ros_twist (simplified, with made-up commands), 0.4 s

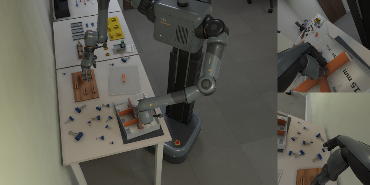R 419 -404 226, 0 -1 -100, 97 25 0, 96, tips 17 -13 122, 29 106 123, 6 107 124, -13 40 67. L 438 -26 52, -11 -10 -99, 63 76 -15, 0, tips 16 -40 123, 24 -53 125, 6 -53 125, -14 -43 56. Base. Camera 1275 521 1383, -56 -37 -74, -53 85 -3

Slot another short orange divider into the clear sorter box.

right_twist: {linear: {x: -0.017, y: -0.043, z: -0.025}, angular: {x: 0.00, y: 0.00, z: -0.15}}
right_gripper: {position: 0.080}
right_thumb: {thumb_x: 0.000, thumb_y: 0.043, thumb_z: 0.005}
right_index: {index_x: -0.001, index_y: -0.024, index_z: 0.003}
right_middle: {middle_x: 0.000, middle_y: -0.028, middle_z: 0.000}
right_ring: {ring_x: 0.000, ring_y: 0.000, ring_z: 0.000}
left_twist: {linear: {x: 0.000, y: 0.000, z: 0.000}, angular: {x: 0.00, y: 0.00, z: 0.00}}
left_gripper: {position: 0.000}
left_thumb: {thumb_x: -0.012, thumb_y: 0.062, thumb_z: 0.029}
left_index: {index_x: 0.003, index_y: -0.036, index_z: 0.017}
left_middle: {middle_x: 0.000, middle_y: -0.030, middle_z: 0.018}
left_ring: {ring_x: 0.000, ring_y: 0.000, ring_z: 0.000}
cmd_vel: {linear: {x: 0.000, y: 0.000}, angular: {z: 0.000}}
